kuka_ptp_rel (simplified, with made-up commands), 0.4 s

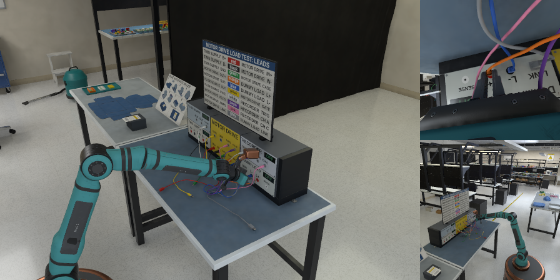R joints 20 19 93 37 17 -43, 962 -281 79, 82 -11 -57, 13 99 0, 11. Camera -125 -1305 1070, 56 69 -46, 77 -64 -2

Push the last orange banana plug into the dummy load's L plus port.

PTP_REL {A1 -0.04, A2 0.27, A3 -0.35, A4 -0.35, A5 0.04, A6 0.37}
GRIP(0.0)
